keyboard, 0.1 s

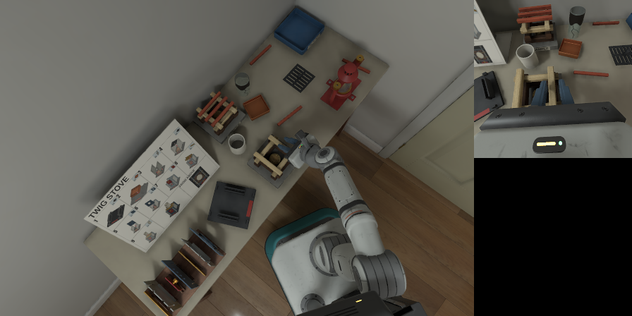R 61 1211 387, -55 68 48, 65 0 76, 24. Camera 1340, -8 96 27, 100 9 0

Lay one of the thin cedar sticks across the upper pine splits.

> d21 r2 w4 e2 z11
